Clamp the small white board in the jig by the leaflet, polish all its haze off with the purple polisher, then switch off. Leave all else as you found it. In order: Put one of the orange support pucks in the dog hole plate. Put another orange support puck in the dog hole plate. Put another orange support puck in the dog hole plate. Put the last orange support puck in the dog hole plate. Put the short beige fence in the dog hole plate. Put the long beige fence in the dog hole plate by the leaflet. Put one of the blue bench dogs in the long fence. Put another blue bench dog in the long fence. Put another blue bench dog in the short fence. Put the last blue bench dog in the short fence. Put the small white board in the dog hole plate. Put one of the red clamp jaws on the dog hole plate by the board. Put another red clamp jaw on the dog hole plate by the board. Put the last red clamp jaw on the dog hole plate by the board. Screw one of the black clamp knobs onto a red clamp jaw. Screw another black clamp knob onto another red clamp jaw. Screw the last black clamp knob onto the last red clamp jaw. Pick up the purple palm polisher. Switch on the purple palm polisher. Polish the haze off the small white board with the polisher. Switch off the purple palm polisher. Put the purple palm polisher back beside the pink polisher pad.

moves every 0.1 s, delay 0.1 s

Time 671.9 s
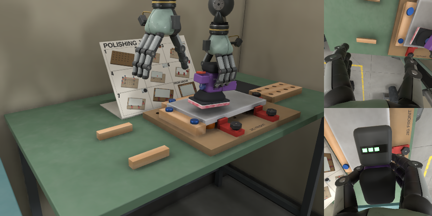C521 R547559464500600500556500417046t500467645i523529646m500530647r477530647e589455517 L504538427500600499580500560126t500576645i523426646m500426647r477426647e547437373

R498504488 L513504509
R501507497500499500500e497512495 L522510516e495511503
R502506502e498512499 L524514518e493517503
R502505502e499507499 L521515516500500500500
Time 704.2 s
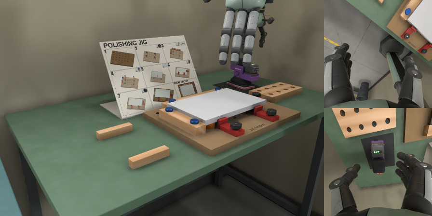C521 R613546577501600500414501449088t500447645i523552646m500552647r477552647e683460584 L546523399500600500540500591126t500576645i523426646m500426647r477426647e569441330

done
